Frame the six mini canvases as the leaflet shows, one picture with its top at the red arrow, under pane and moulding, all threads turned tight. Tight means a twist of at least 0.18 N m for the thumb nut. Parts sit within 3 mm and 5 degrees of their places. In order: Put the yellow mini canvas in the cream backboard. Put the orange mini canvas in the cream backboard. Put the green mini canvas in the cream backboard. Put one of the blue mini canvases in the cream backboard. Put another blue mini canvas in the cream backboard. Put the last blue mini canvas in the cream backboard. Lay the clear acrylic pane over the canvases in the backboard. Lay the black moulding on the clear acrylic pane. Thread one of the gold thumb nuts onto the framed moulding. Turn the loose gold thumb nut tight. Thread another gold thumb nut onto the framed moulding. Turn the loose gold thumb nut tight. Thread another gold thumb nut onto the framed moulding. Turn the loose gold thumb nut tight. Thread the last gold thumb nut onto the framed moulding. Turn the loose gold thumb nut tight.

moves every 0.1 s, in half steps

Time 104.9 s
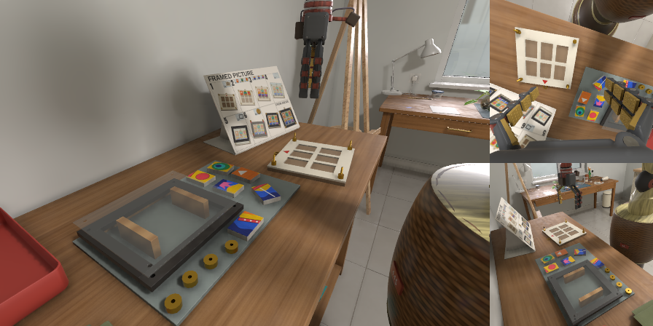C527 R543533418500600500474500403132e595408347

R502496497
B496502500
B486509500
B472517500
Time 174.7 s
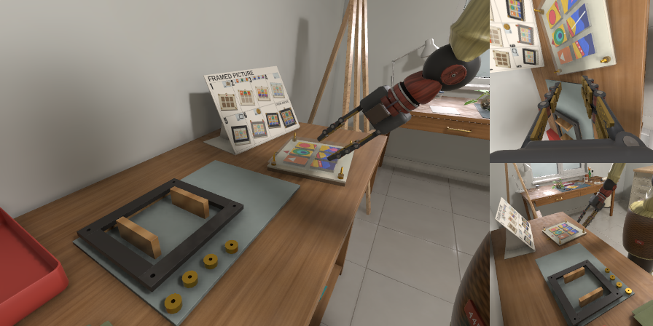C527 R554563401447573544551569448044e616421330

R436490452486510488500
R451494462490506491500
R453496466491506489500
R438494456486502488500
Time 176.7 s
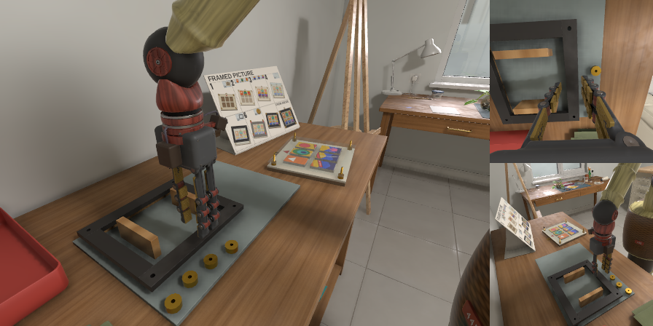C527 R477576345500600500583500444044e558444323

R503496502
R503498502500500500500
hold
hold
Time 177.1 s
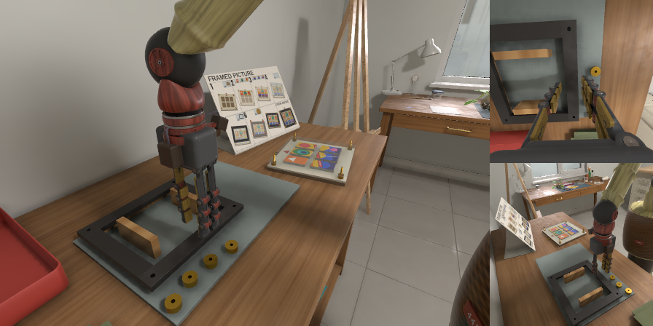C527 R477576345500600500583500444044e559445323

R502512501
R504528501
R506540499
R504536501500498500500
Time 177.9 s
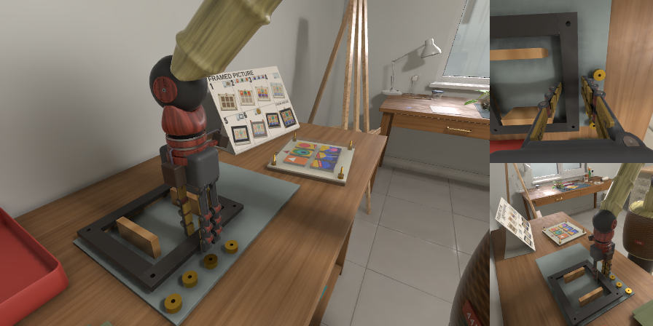C527 R477584345500600500583500444044e556449323

R502496501
hold
hold
hold
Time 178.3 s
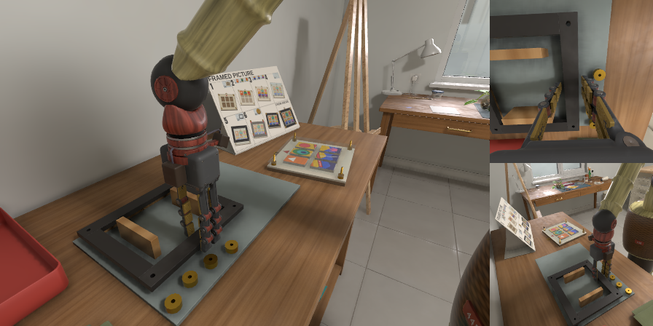C527 R477584345500600500583500444042e556449324

hold
hold
hold
hold
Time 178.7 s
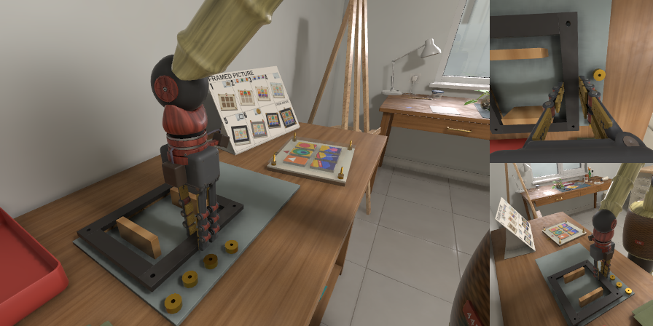C527 R477584345500600500583500444031e556449324

R502498501500500500492
R502494501
R502480501
R502460501
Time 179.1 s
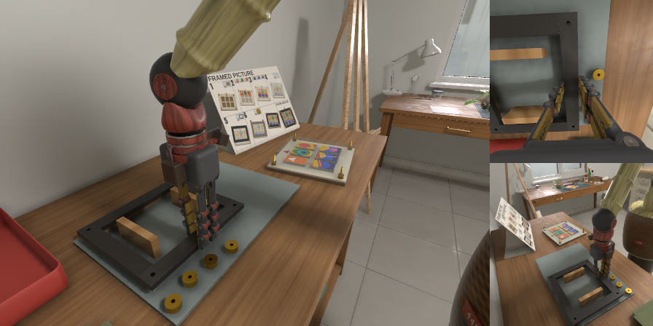C527 R477583345501600499583499444031e556449324

R502440501
R503430502
R510428507
R518434517
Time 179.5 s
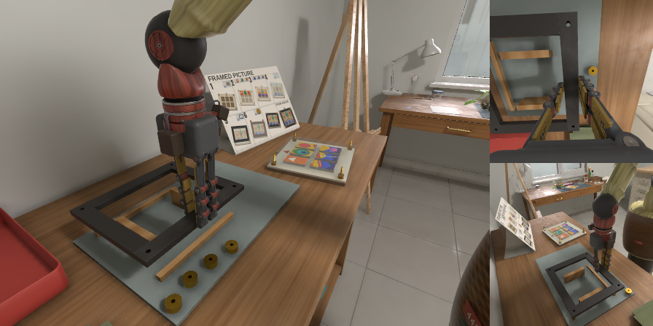C527 R478569346500600500583500445031e561442322

R545454537
R569472559500498500500
R589486572500496500500
R593488577
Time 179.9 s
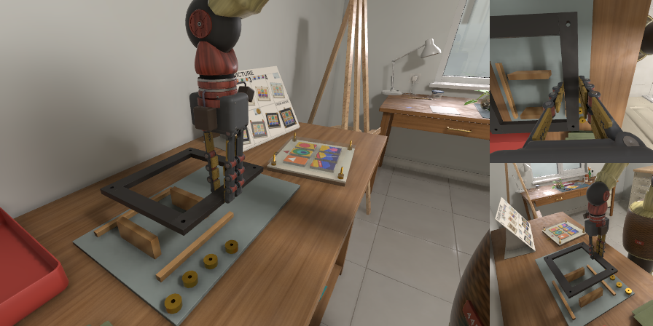C527 R492565357500600499584500446031e570435326

R594490578503498499500
R594492578503496499500
R594492578
R594494578501496498500
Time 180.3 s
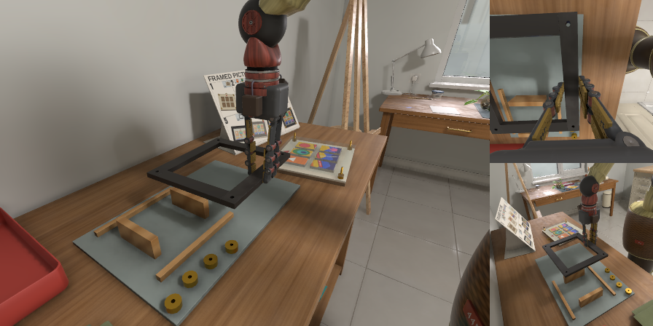C527 R511564373500600499585500448031e581430332

R594496578
R593498577
R594498576502498501500
R592498574502496501500
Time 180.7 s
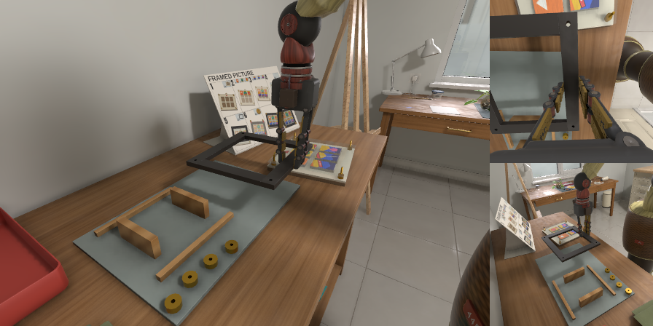C527 R530564389500600499586500450031e590428338

R590500573503496499500
R588500574
R588504574503498499500
R590504573503496499500
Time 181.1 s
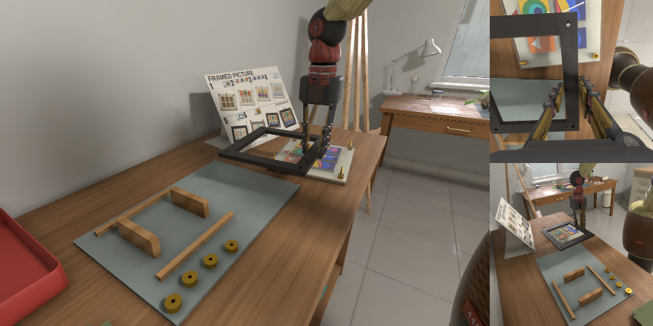C527 R548565405500600499588500452031e597427344

R590506573
R589506572503498499500
R589508572501498498500
R589506572501496498500
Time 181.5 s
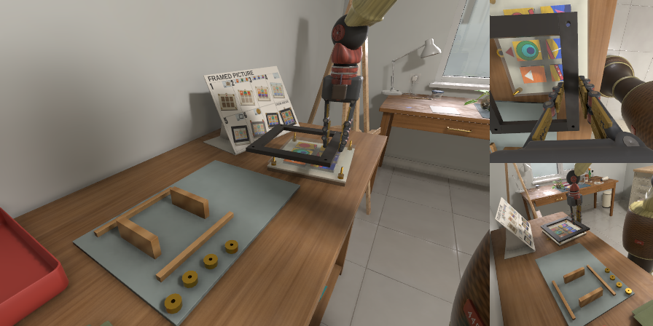C527 R566568420501600499589499454031e604429352

R584506569
R574506562503498502500
R554508541
R530510523503498499500
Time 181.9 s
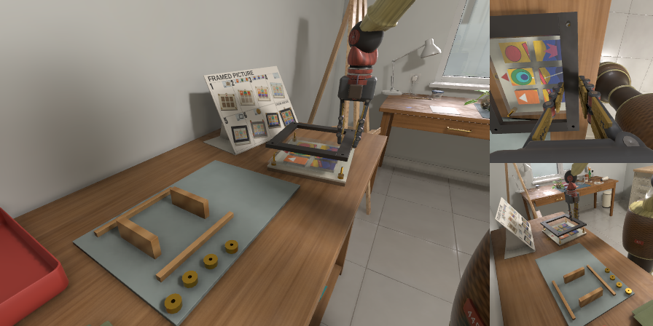C527 R580570431500600499589500455031e610432359

R512510508
R503512502
R502510501
R503508499
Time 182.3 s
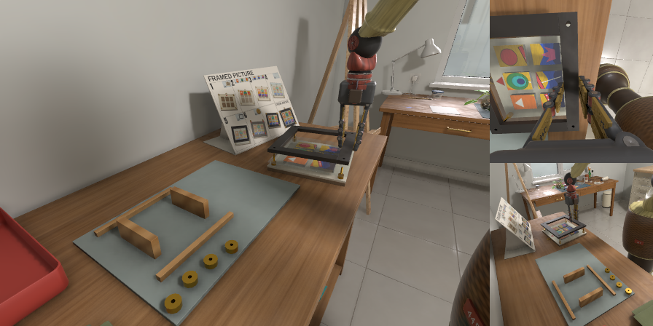C527 R580573432501600499590499455031e610434361

R503502499
hold
hold
hold
R501500496502500504500
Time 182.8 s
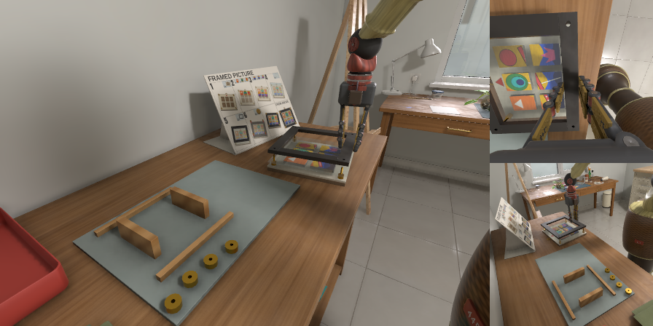C527 R580574432501600500590499455031e609434361

R502504494
R503506495
R502506497
R502506497
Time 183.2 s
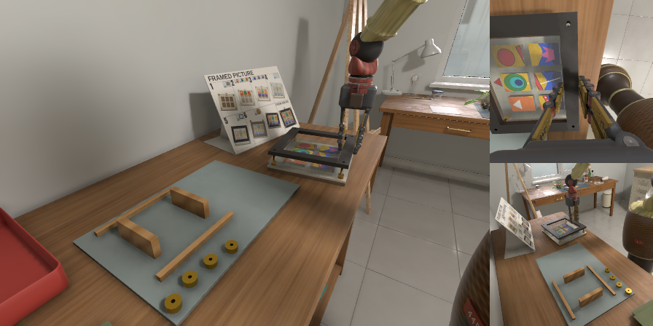C527 R581576432500600500590500455031e610435362

R502506497
R501504498
R501502498
Re498518496
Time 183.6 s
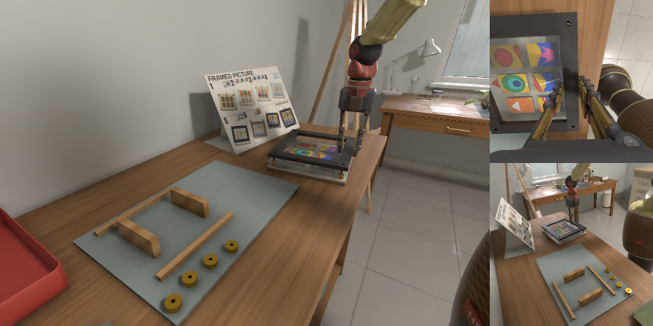C527 R581578432500600500590500455031e609435363

hold
hold
R501496496
hold
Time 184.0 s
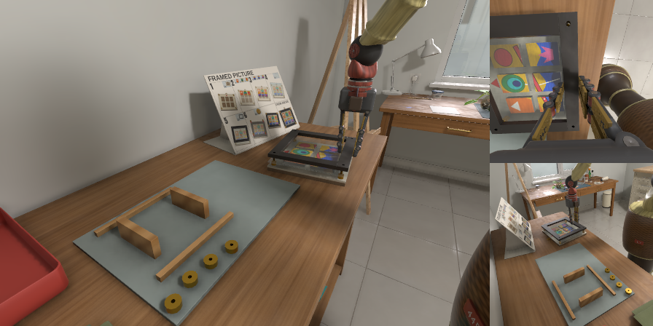C527 R581578432500600500590500455031e610436362

R501502498
R501508498
R501512498
R501512498500500500510
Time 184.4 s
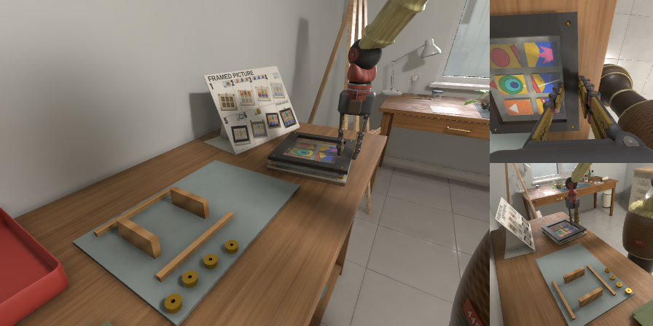C527 R581580432500600500589500455031e609437363

R502506497500500500509
hold
hold
hold
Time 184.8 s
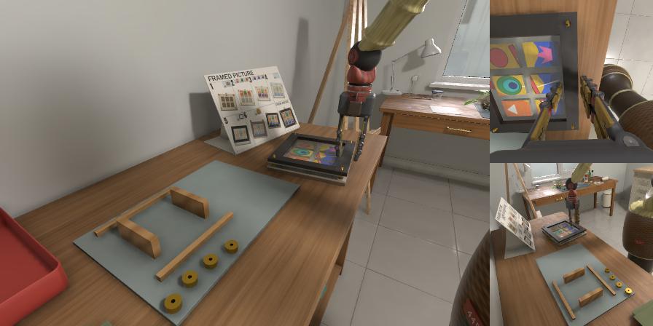C527 R581581432500600500589500455040e609438363

R501498498
hold
hold
hold
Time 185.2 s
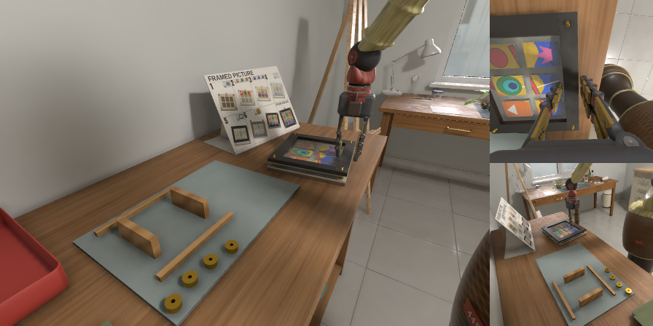C527 R581581432500600500589500455040e609438364

R501478498
R499456497500500500497
R492434490500496500500
R482428476500492500500
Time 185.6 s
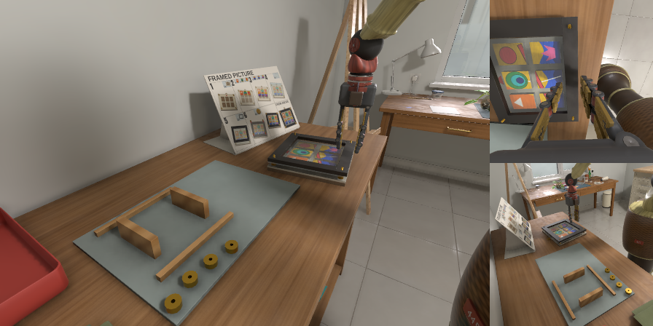C527 R580572431500600500590500457040e610434360

R458440452500484500500
R434460429500476500497
R416482410498468499500
R410492405500466500500
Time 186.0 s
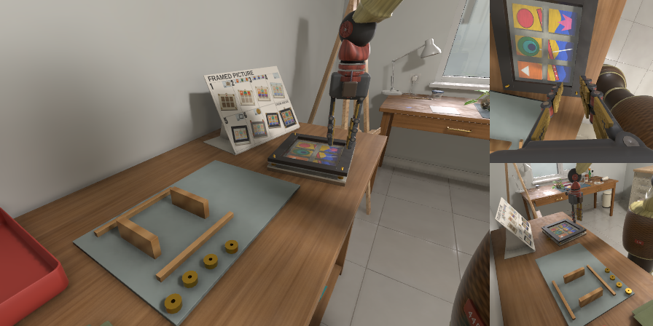C527 R566566416501600501596500474037e607428350

R408498404499464502500
R409498402499464502500
R407498401497464501500
R409498400497464501500
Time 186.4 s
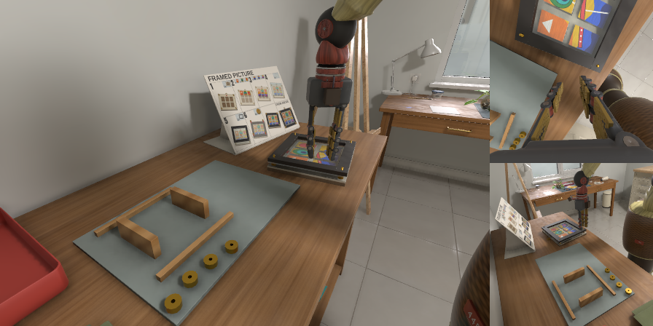C527 R547566397501600501600499498037e600426341

R407498401499466502500
R407498401499466502500
R406498400498464503500
R406498400498464503500
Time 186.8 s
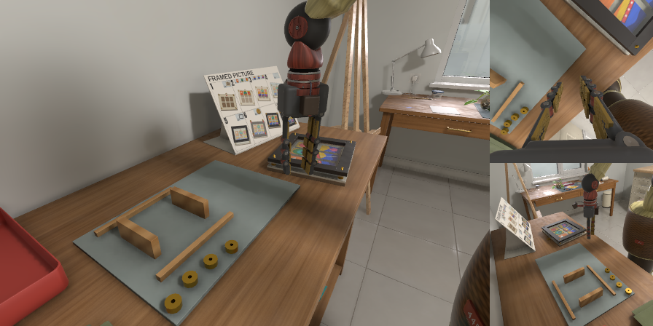C527 R528566377501600501597499523037e592426333

R406498403499464502500
R406498403499464502500
R406498403497464501500
R407498401496466502500
